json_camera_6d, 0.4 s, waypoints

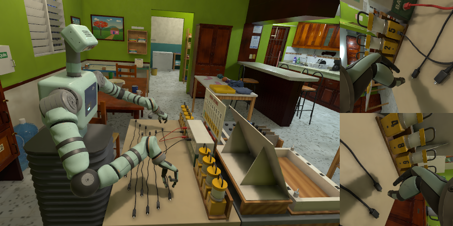R 1 319 841, -3 100 -5, 99 3 9, 8, tips 12 24 104, 13 54 105, 5 37 62. L -54 71 1456, -8 68 73, -100 -4 -8, 9, tips 13 -24 105, 13 -54 106, 5 -37 62. Base. Camera 676, 6 -93 -37
{"right": {"position": [0.001, 0.319, 0.841], "rotation": [-0.096, 0.051, 0.994, 0.995, 0.033, 0.094], "gripper": 0.008, "thumb": [0.012, 0.024, 0.104], "index": [0.013, 0.054, 0.105], "middle": [0.005, 0.037, 0.062]}, "left": {"position": [-0.054, 0.071, 1.456], "rotation": [0.025, 0.729, -0.684, -0.996, -0.039, -0.077], "gripper": 0.009, "thumb": [0.013, -0.024, 0.105], "index": [0.013, -0.054, 0.106], "middle": [0.005, -0.037, 0.062]}, "base": [0.000, 0.000, 0.000]}

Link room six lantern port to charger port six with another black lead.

{"right": {"position": [-0.001, 0.358, 0.858], "rotation": [-0.101, 0.050, 0.994, 0.995, 0.030, 0.100], "gripper": 0.008, "thumb": [0.012, 0.024, 0.104], "index": [0.012, 0.054, 0.105], "middle": [0.005, 0.037, 0.063]}, "left": {"position": [-0.056, 0.110, 1.469], "rotation": [0.083, 0.730, -0.678, -0.991, -0.014, -0.136], "gripper": 0.009, "thumb": [0.012, -0.024, 0.105], "index": [0.012, -0.055, 0.106], "middle": [0.006, -0.037, 0.063]}, "base": [0.000, 0.000, 0.000]}
